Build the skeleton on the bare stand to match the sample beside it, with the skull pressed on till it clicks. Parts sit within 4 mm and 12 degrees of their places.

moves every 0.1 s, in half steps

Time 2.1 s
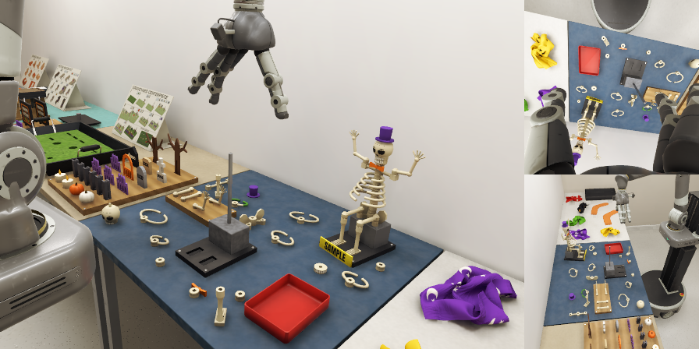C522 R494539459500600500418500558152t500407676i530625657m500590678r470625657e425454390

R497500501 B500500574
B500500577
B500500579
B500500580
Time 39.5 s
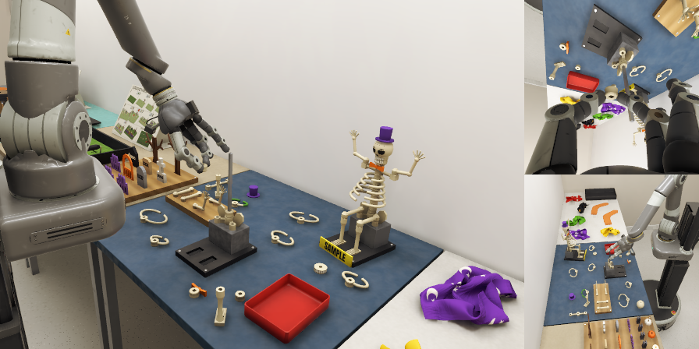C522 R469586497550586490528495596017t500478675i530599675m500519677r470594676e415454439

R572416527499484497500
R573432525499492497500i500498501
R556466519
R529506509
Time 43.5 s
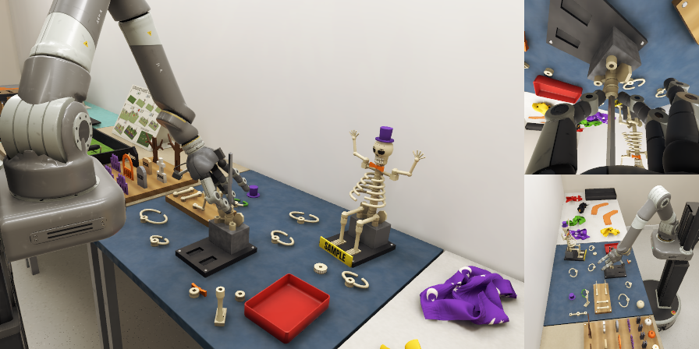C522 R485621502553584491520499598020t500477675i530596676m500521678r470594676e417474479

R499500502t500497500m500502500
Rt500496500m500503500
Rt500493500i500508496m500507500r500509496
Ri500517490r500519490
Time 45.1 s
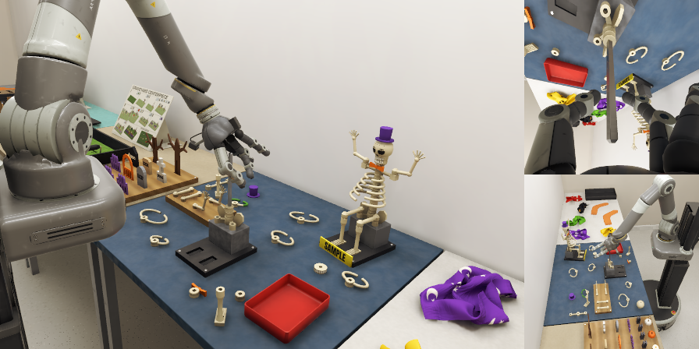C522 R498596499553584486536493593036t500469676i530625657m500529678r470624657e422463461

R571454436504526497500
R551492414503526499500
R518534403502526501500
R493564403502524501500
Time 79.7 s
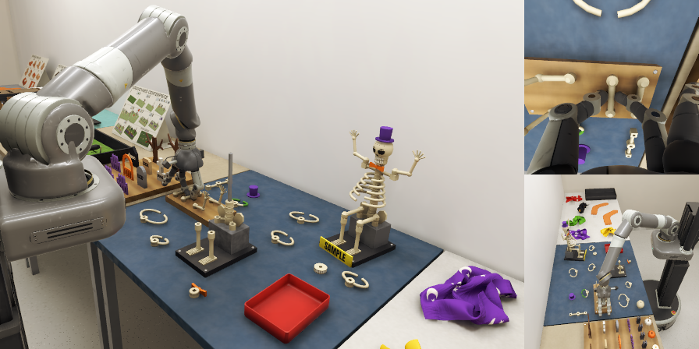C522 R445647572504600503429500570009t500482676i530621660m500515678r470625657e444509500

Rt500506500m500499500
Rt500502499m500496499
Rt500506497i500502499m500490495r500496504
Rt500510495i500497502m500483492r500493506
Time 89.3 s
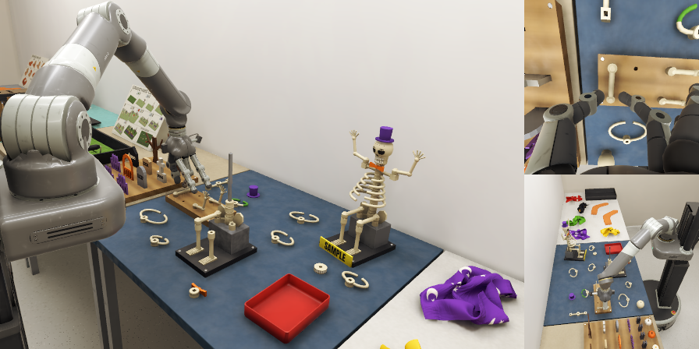C522 R436639581504600503571499430024t500475676i530625657m500522678r470625657e407508506

R506528501
R504534502
R500532500502500501500
R501524498
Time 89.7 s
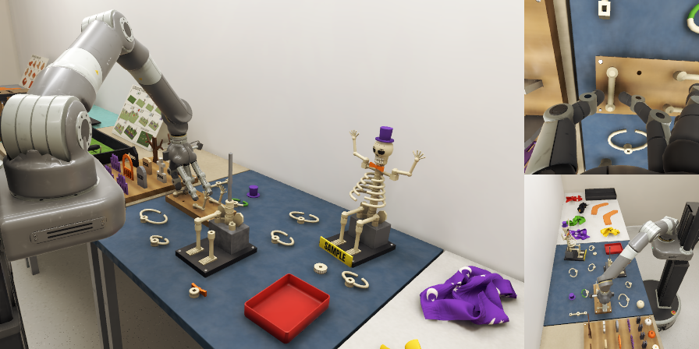C522 R436646581503600503571500430024t500475676i530625657m500522678r470625657e408512508

R501516498
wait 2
R500502500
hold
Rt500503500m500496500
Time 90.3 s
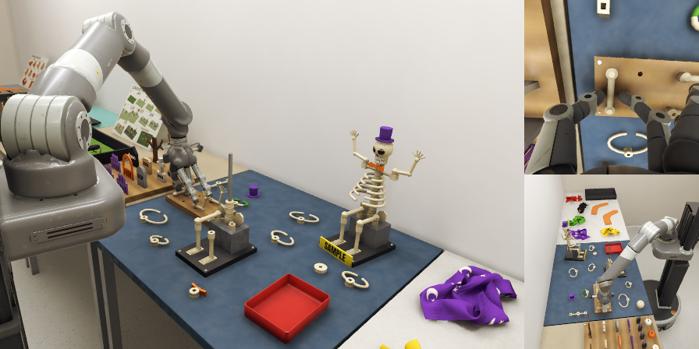C522 R436647581503600504571500430023t500476676i530625657m500522678r470625657e409514508

Rt500504500m500495500
Rt500504500
Rt500504500m500495500
Rt500504500m500495500
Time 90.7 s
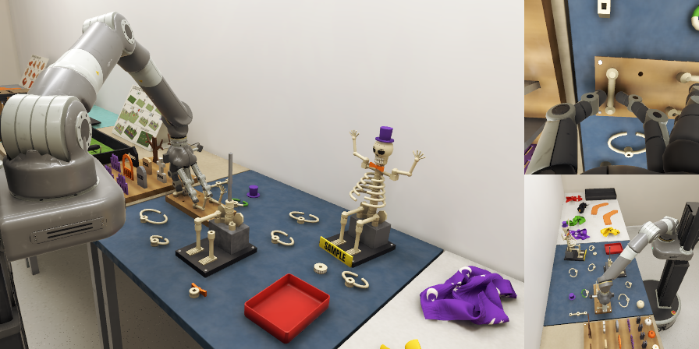C522 R436647581503600504571500430014t500479676i530625657m500516678r470625657e409514508

Rt500504500m500495500
Rt500504500m500495500
Rt500504500m500495500
Rt500501500m500498499
Rt500504498i500497502m500492496r500497502
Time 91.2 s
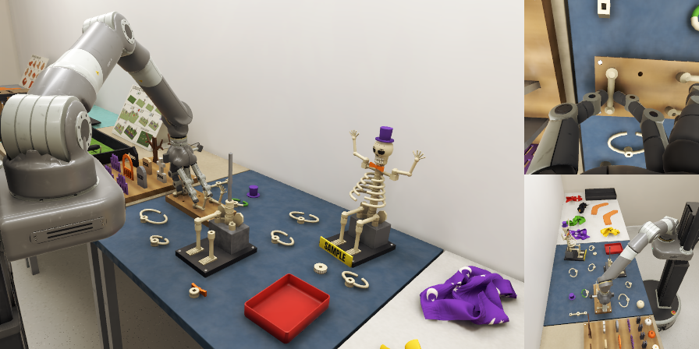C522 R436647581503600504571500430008t500482676i530625657m500513679r470625657e409513508

Rt500509496i500493506m500486493r500493506
Rt500511495i500493506m500483492r500493506
R501500498i500492506r500492506
R501494498i500492506r500492506
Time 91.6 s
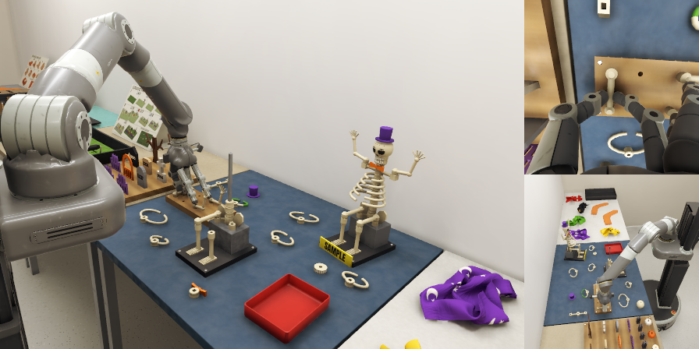C522 R436648581503600504571500430005t500483675i530617663m500511677r470618662e409514508

R500488500i500492506r500492506
R500482500i500492505r500492505
R500476500i500492505r500492505
R501464494i500492505r500492505
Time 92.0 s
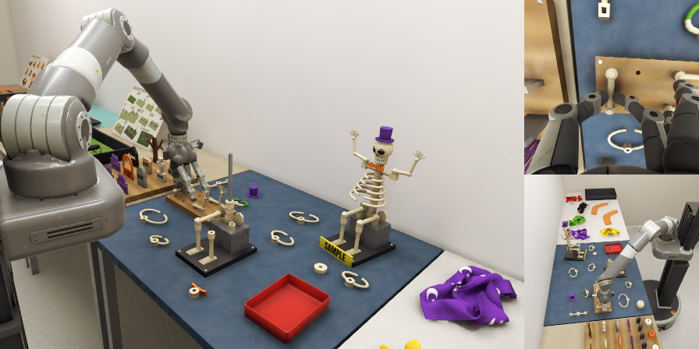C522 R436644581503600504571500430005t500483675i530608669m500511677r470609669e408511507

R502450483i500492505r500492505
R509436457i500493504r500492505
R517430430
R522430412
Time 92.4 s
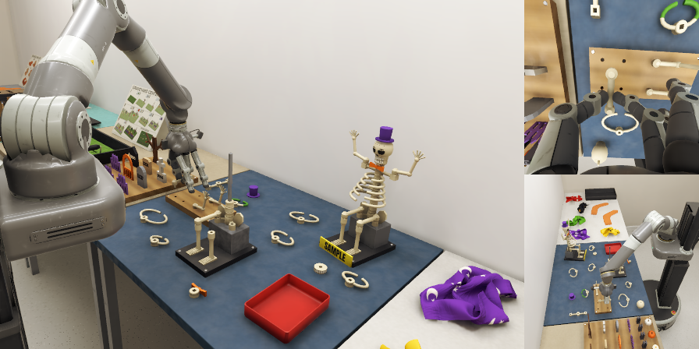C522 R438631572503600504571501430005t500483675i530599675m500511677r470599675e408497499

R523438401497502501500
R522444396
R523448394
R524450392
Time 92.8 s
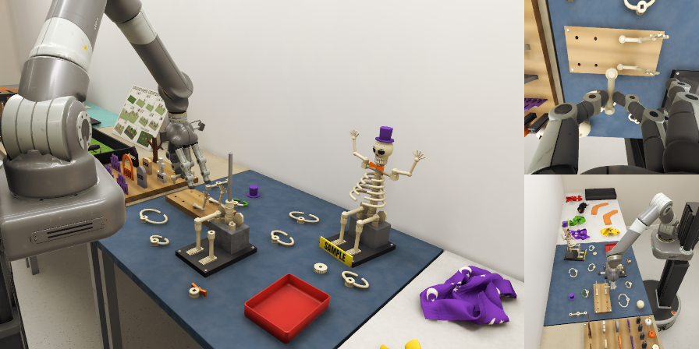C522 R442619552503600504571501429005t500483675i530598675m500511677r470598676e410478484

R525450391
R525450391
R525452391497502501500
R526454392
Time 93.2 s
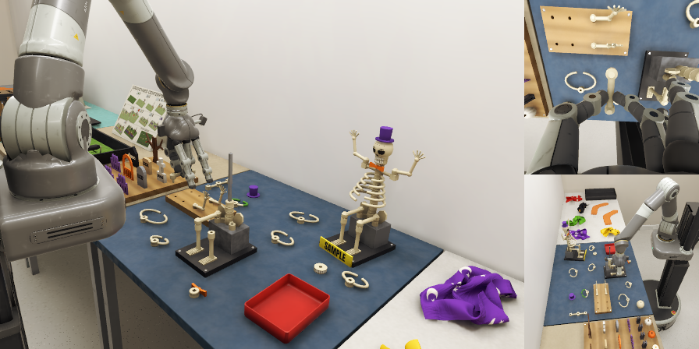C522 R448607525503600504570501429005t500483675i530598675m500511677r470598676e412464465

R533456393
R542466393
R551478396
R567500409
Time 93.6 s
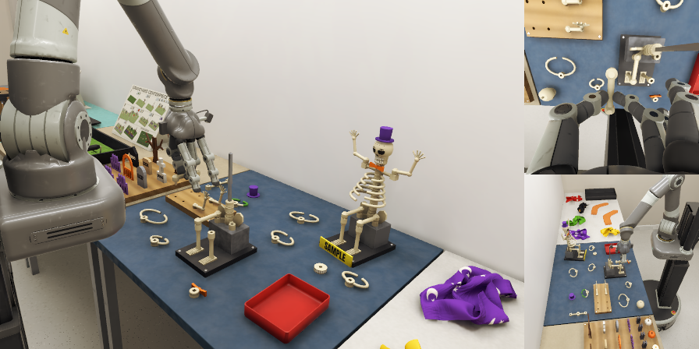C522 R456599501503600504570501429005t500483675i530598675m500511677r470598676e416456445

R581524425498502499500
R589548448
R588564468
R572572480
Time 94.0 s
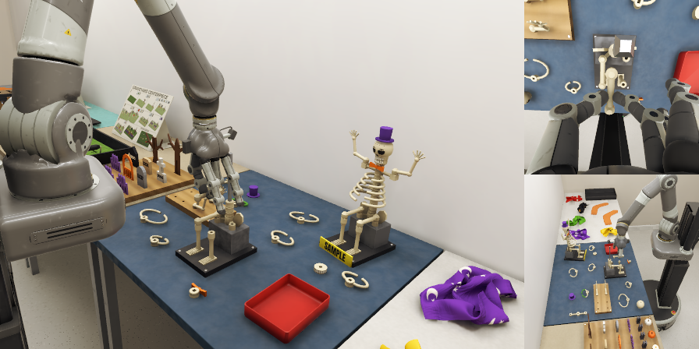C522 R474608489502600504570501428005t500483675i530598675m500511677r470598676e426459452

R553570485
R528558490
R508542498
R499522502
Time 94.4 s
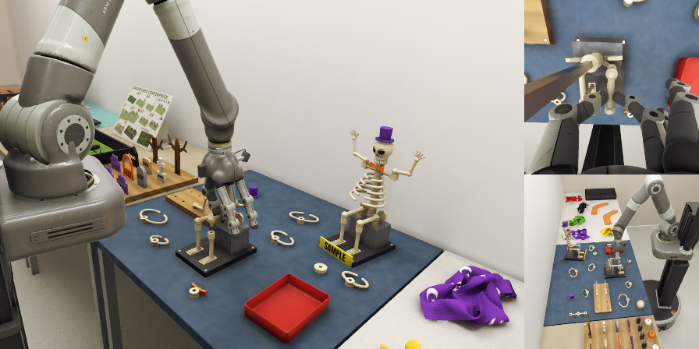C522 R482622486502600503570501428005t500483675i530598675m500511677r470598676e437466462

hold
hold
hold
R500500500
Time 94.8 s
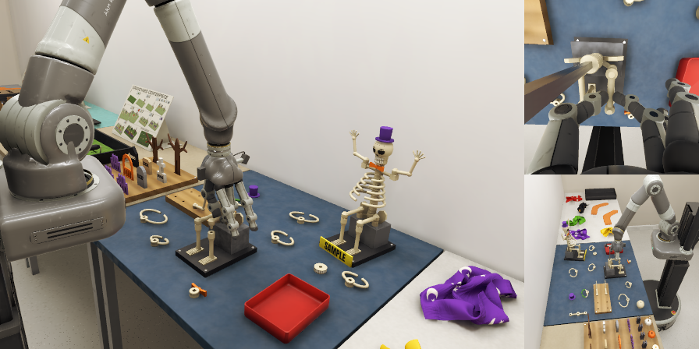C522 R481622486503600504570500428005t500483675i530598675m500511677r470598676e437466463

R503502499
R504506497501502498500
R503508499
R500510500
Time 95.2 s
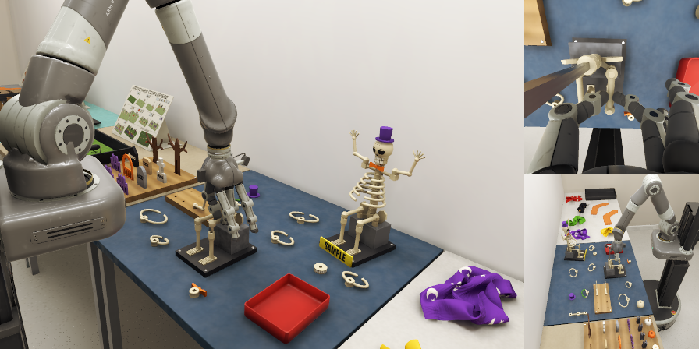C522 R482624486504600504569500428005t500483675i530598675m500511677r470598676e438467463

R500510500t500511496i500499500m500485494
R501510498
R500510500i500498500
R500510500t500510496i500497501
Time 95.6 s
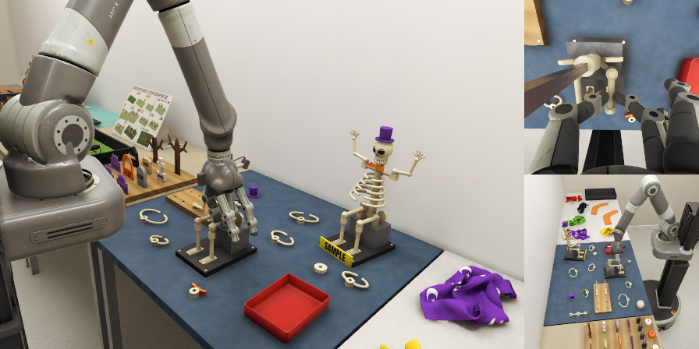C522 R482626486504600504569500428005t500483675i530596676m500512678r470598676e440468464

R500510500
R500510500
hold
hold
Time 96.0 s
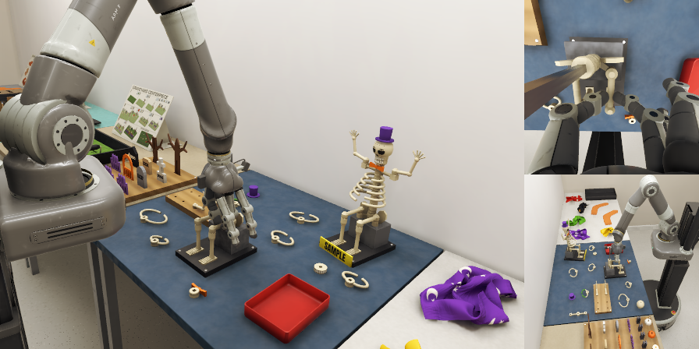C522 R482628486504600504569500428005t500483675i530594676m500512678r470598676e441469465

hold
Rt500507497m500488495
Rt500503499m500496498
Rt500499500m500501500
Rt500498500m500502500
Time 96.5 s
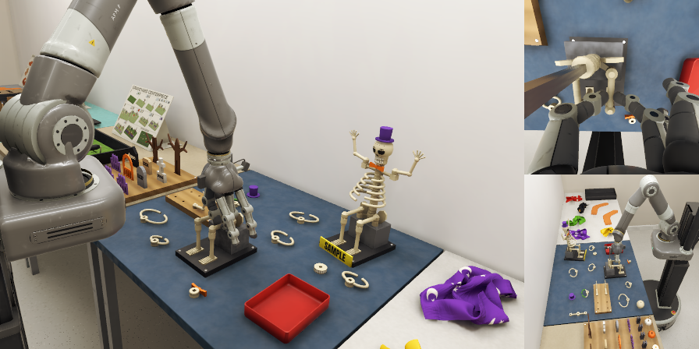C522 R482628486504600504569500428008t500482675i530594676m500513678r470598676e441469465

Rt500497500m500503500
Rt500496500m500504500
Rt500486500i500514492m500514500r500513492
Ri500520489m500514500r500520487
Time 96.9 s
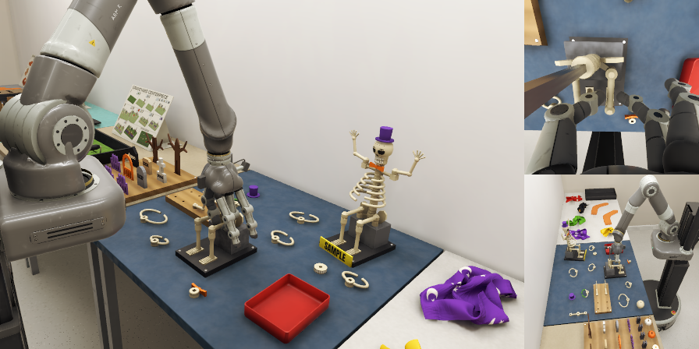C522 R482628486504600504569500428024t500474675i530601673m500522678r470604672e441469465

Rt500492500i500520488r500520487
Ri500517488r500515489
Ri500511491r500508493
Ri500508494r500504496
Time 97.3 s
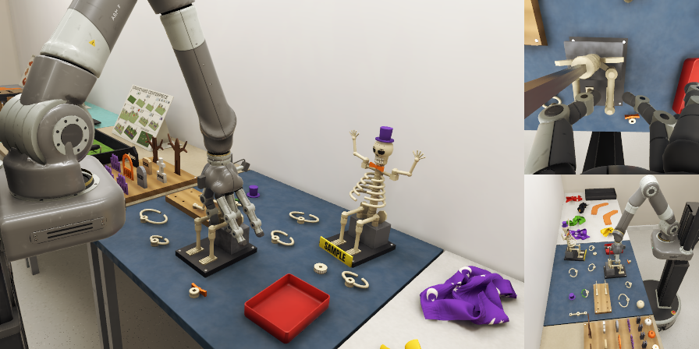C522 R482628486504600504569500428037t500469675i530621659m500529678r470622659e441469465

R498496499r500503497
R493478492i500502499
R483454484500498500500
R472428476499494502500
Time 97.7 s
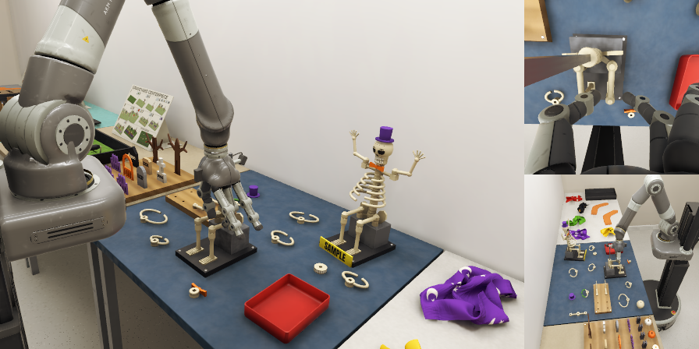C522 R479621484504600504570500428037t500469675i530623658m500529678r470624657e437466461

R461412472496486503500i500501499
R447410481491470504500i500502498
R435418490487454507500
R426438506485448508500
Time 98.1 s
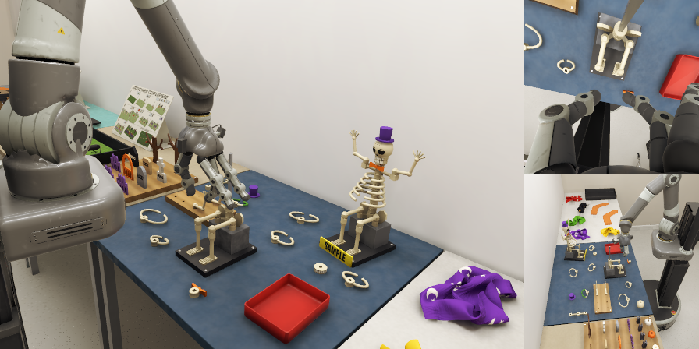C522 R466602480500600499586499449037t500469675i530623659m500529678r470624657e422455442

R419460520483446507500
R414484538481446506500
R414504549482446504500i500503497
R416520555483446502500
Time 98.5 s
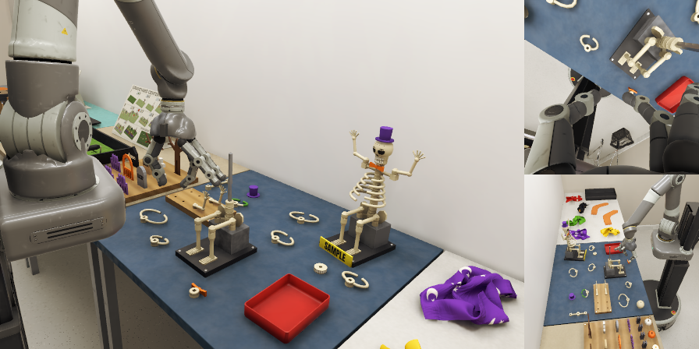C522 R450599487500599487599498483037t500469675i530623659m500529678r470624657e417455441

R420528559484446500500
R424532561485446499500
R426534562488446498500
R429536564488446498500
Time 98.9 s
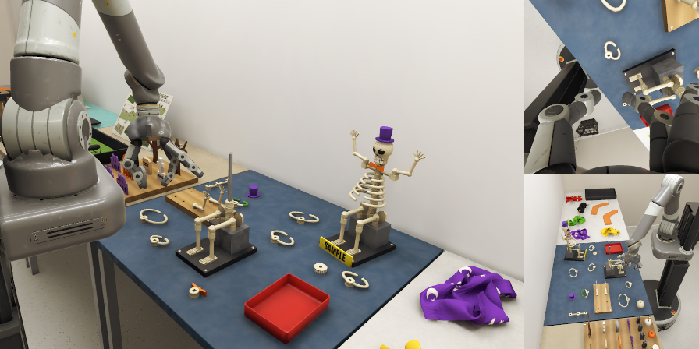C522 R433606501509597477597497526037t500469675i530622659m500529678r470624657e410461458

R435536567487446495500e450542573
R441538573489448492500
R445538577491448491500
R454542577491446491500
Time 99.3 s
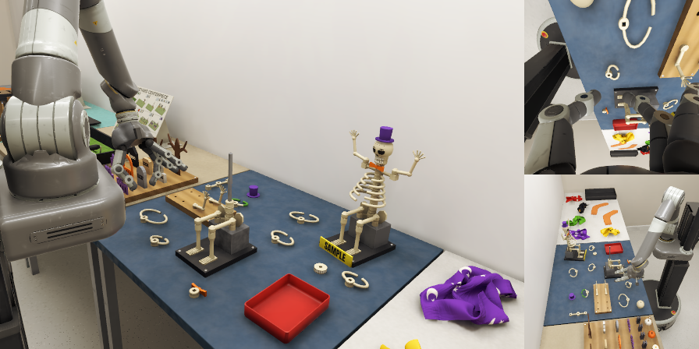C522 R419615520527593475574497567037t500469675i530622659m500529678r470624657e399471474

R463548578492446489500
R467562573495448488500
R472576565497452489500
R482582542498468492500
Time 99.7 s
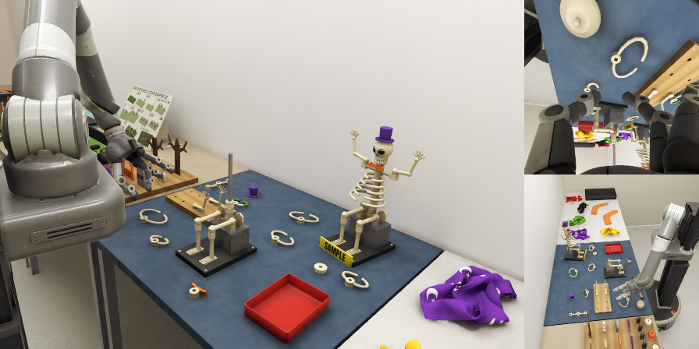C522 R412630535543589482544497590037t500469675i530622659m500529678r470624657e388486488

R492580523500484496500
R500564509503492499500
R501546503
R500522500
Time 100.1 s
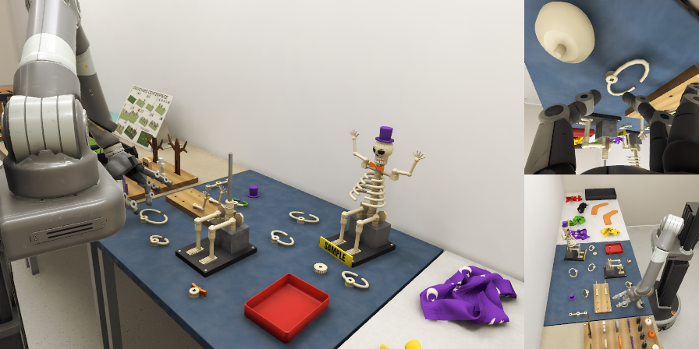C522 R412643537545588485539496592037t500469675i530622659m500529678r470624657e383498495

R501506498
hold
hold
hold
hold
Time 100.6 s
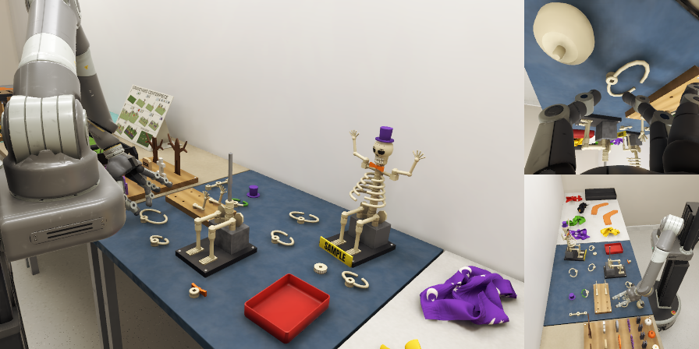C522 R412643537545588485539496592037t500469675i530622659m500529678r470624657e383498495

R502514501
R503528504501502498500
R503534504
R501532503
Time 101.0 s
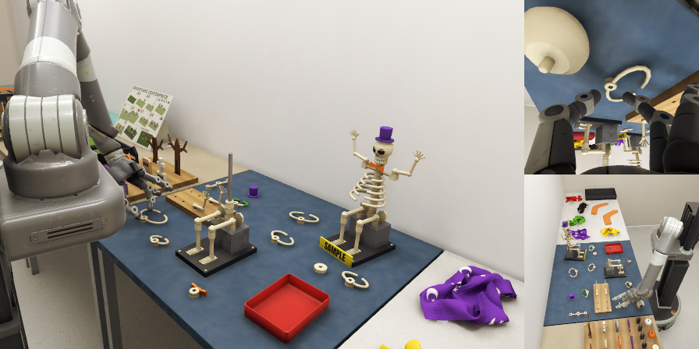C522 R412647538545588485540495592037t500469675i530622659m500529678r470624657e382502497

R501526498
R501518498
R500508500
hold
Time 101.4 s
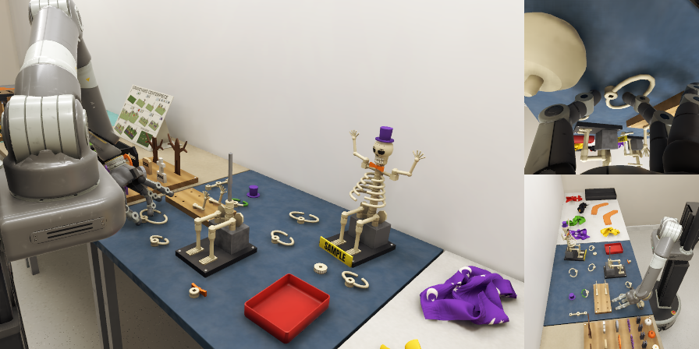C522 R412652537545588485540495592037t500469675i530622659m500529678r470624657e382506499

hold
hold
Rt500507500i500502498m500492500
Rt500511500m500488500
Rt500511500m500488500
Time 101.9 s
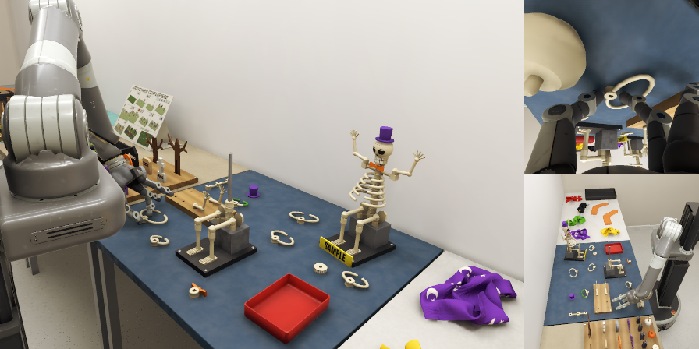C522 R412652538545588485540495592022t500476676i530622660m500521678r470624657e382506499

Rt500502500m500497499
Rt500505498i500501499m500491496r500496504
Rt500511496i500497502m500482492r500493506
Rt500514494i500493505m500478491r500493506
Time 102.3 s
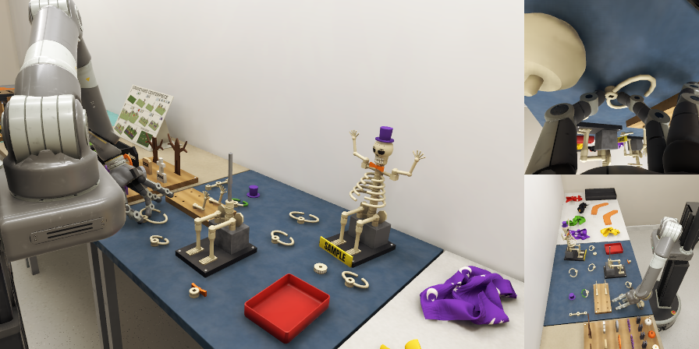C522 R412652538545588485540495592018t500477675i530617664m500519677r470620661e382506499

Ri500493506m500480492r500492506
R501486498500502500500t500515495i500496503m500479492r500492506
R504462497500506500500t500514495i500498501r500492506
R508438493500520500500i500498501r500492505
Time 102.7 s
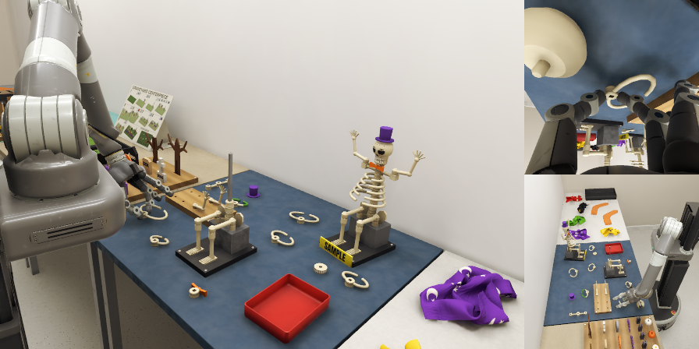C522 R413647537545588484544495590018t500478675i530609669m500519677r470611668e383503498

R517424484500540500500i500496502r500492505
R526424477500554500500i500494503r500493504
R529432475499558502500i500494504r500492504
R533440472497560501500i500493504
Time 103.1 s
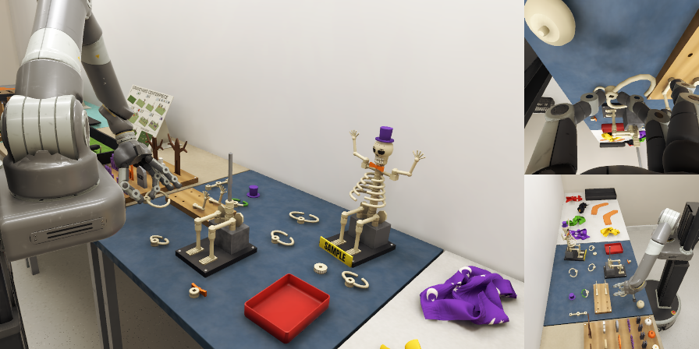C522 R417632533536589470571494570018t500478675i530604672m500519677r470603673e391492494

R536444472497560501500r500494503
R537448470497560501500i500498501r500494503
R538450468497560501500i500498500
R539450469498560499500
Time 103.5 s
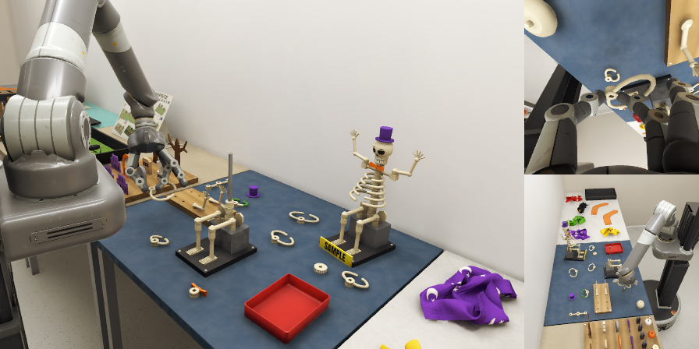C522 R425619525516588456597495526018t500478675i530599675m500519677r470595676e400486490

R541450470498560499500i500498501r500499500
R544452469497560501500i500496502
R546454470499558502500
R549454472499558502500
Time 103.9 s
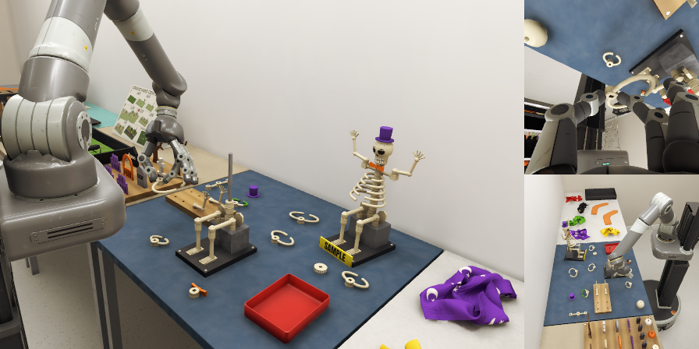C522 R435608518495588454598495480018t500478675i530595676m500519677r470594676e410479485

R550454475497558501500
R552456476497558501500
R553458477499558502500
R554458479500558500500
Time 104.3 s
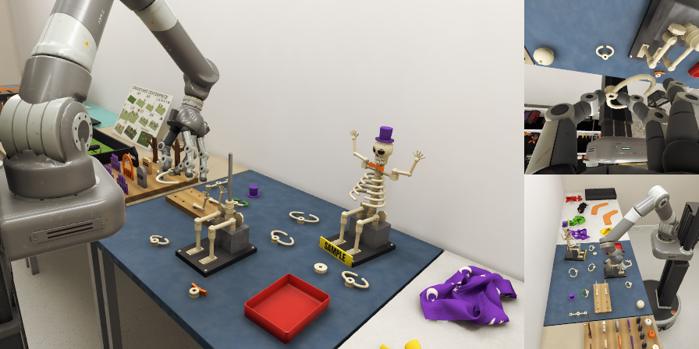C522 R446599513474588461579496439018t500478675i530594677m500519677r470594676e419474480

R554458479500558500500
R555458482499558502500
R555460482499558502500
R557460483500558500500
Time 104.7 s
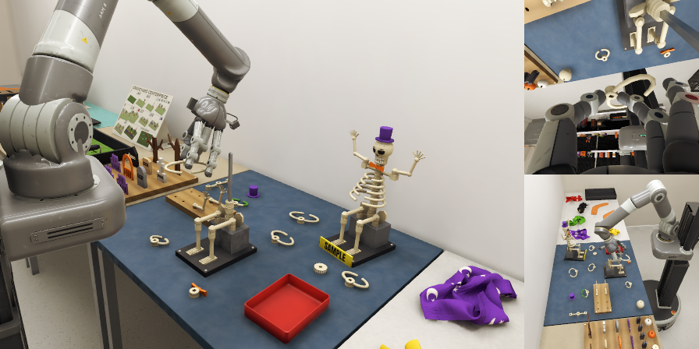C522 R456590510460588474549496413018t500478675i530594677m500519677r470594676e426470473

R557462483500558500500
R557462483499558502500
R559462484499558502500
R559460484500558500500
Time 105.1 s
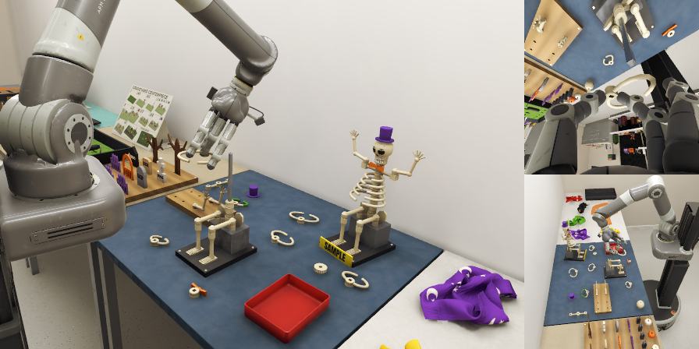C522 R471581506452588497499496400018t500478675i530594677m500519677r470594676e431467467

R560458482500556500500e509488480
R564458482500552500500
R572460484500544500500
R560480485500530500500
